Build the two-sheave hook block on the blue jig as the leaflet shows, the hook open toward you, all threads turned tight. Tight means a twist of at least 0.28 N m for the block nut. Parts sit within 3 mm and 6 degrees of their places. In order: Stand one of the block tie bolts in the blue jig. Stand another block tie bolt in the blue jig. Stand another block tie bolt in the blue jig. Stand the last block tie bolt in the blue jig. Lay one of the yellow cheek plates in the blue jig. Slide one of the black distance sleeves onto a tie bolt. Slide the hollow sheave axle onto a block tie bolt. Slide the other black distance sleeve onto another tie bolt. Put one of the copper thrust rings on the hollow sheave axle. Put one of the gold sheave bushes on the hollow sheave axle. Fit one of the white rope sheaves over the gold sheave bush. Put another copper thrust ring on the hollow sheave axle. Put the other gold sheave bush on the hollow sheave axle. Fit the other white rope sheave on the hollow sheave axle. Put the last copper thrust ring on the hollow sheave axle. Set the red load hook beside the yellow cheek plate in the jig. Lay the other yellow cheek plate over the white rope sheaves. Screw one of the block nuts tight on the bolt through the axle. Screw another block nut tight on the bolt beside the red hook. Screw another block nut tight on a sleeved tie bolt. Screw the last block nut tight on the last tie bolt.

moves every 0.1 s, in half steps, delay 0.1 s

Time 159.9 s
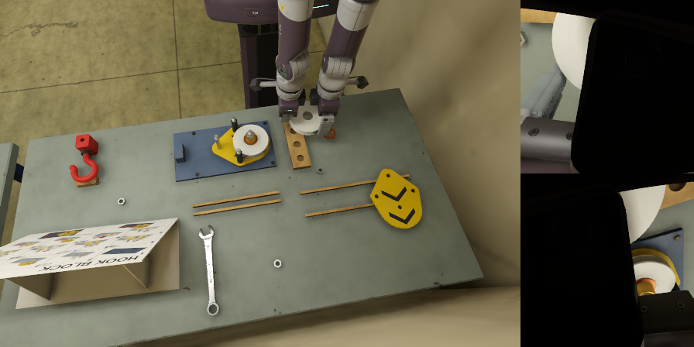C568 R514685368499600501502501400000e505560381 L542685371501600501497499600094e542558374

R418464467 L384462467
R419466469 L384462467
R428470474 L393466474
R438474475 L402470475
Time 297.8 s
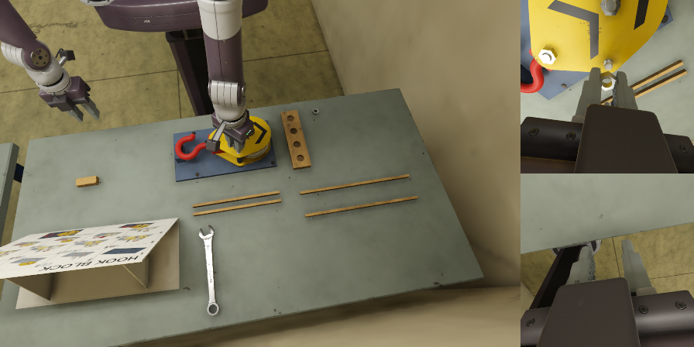C568 R376672361500600500401500484035e382547375 L482676342500600500581500441018e485553365

hold
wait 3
L504498503
hold
hold
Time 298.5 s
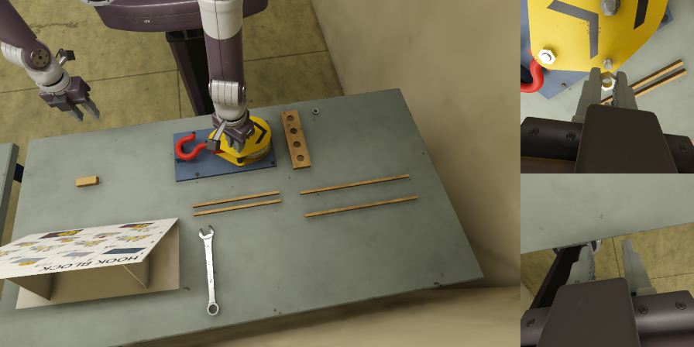C568 R376672361500600500401500484035e382547375 L482676342500600499581500442018e485553365

hold
L502508504
L503518505
L503522505
L503520505
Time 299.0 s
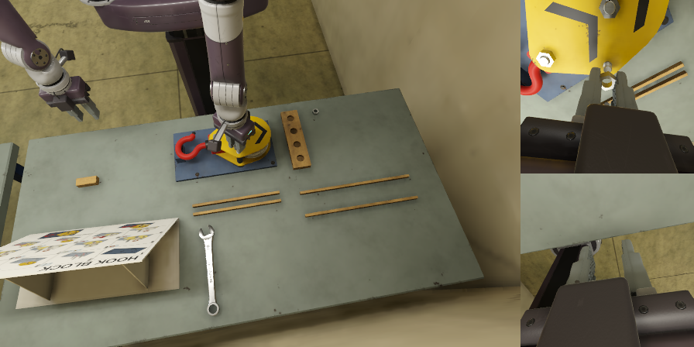C568 R376672361500600500401500484035e382547375 L483678342500600499581500442018e485554364

L502516504
L503512501
L501508502
L502508504
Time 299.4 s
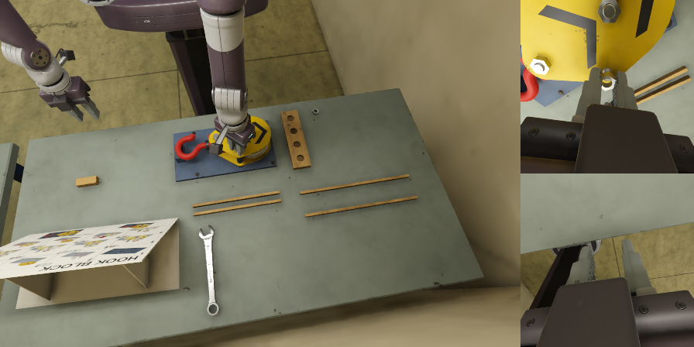C568 R376672361500600500401500484035e382547375 L483682343500600499581500442018e485558362

hold
hold
hold
hold
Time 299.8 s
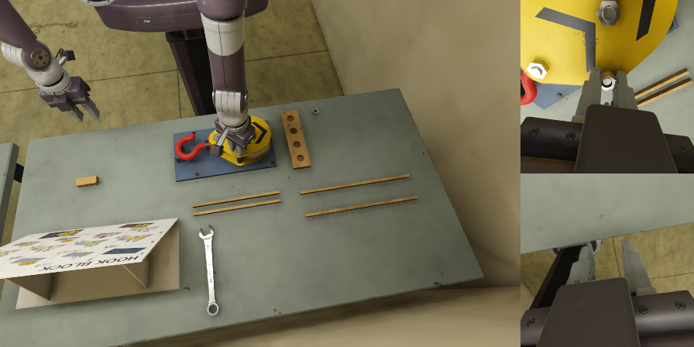C568 R376672361500600500401500484035e382547375 L483684343500600500581500442018e485559362

L501500502
L501502502
hold
hold
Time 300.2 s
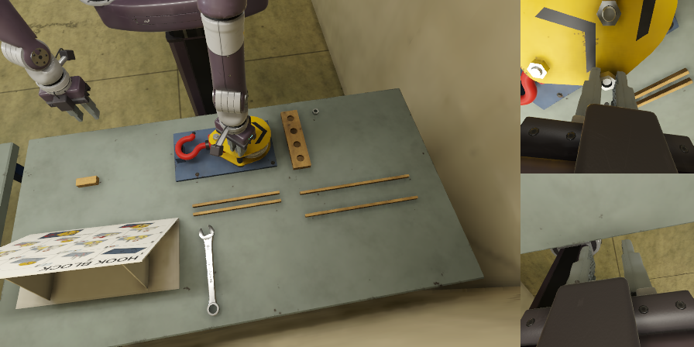C568 R376672362500600500401500484035e382547375 L483684343500600500581500442018e485559362

L501502502500548500500
L501502502499596498500
L501502502497616499500
L501502502499620498500
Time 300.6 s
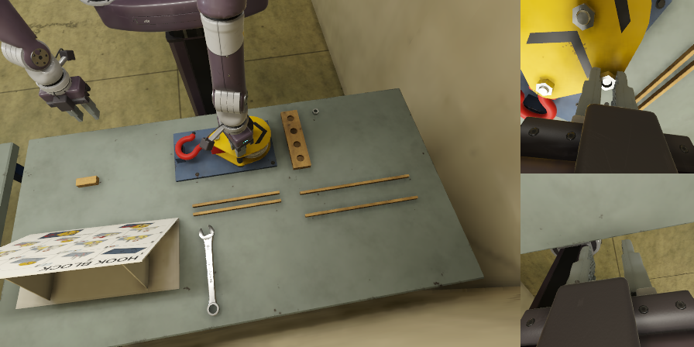C568 R376672361500600500401500484035e382547375 L483684343500600499539500408018e485559362

L501502502499622498500
L501502502499618498500
L501502502499618498500
L501502502497620499500
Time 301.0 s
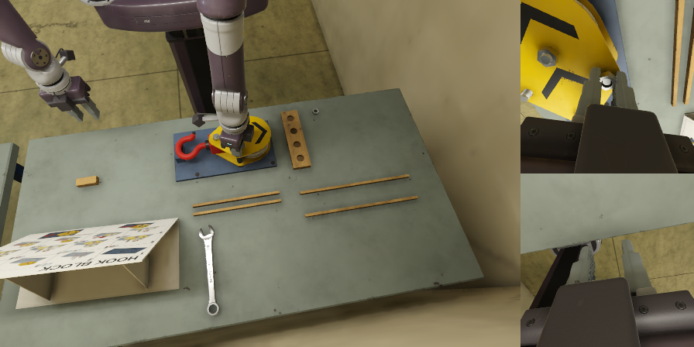C568 R376672361500600500401500484035e382547375 L483684343500600500464500407018e485559362

L501502502497622499500
L501502502499620498500
L501502502499620498500
L501502502499620498500
